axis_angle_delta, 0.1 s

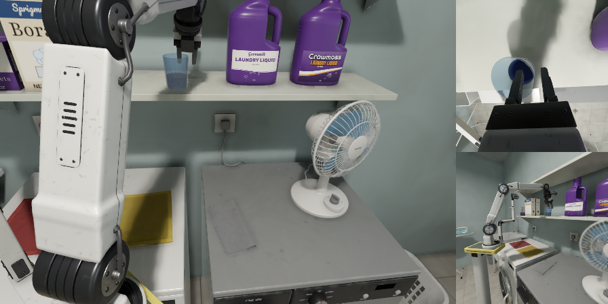R 581 264 483, 29 37 -88, 71 -70 -6, 29. Camera 40 -282 643, 70 50 -52, 60 -80 5

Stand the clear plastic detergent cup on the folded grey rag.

position: 0.1 0.2 -0.6
